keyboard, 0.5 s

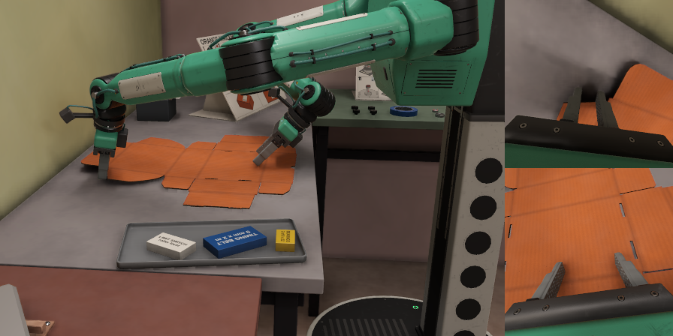R 25 446 1416, -67 74 7, 11 1 99, 80. L -348 441 1270, -21 95 22, -12 -24 96, 23. Base. Camera 465, 0 32 95, 100 -1 0

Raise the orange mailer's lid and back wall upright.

L> d9 r43 s3 i5 q8 l15
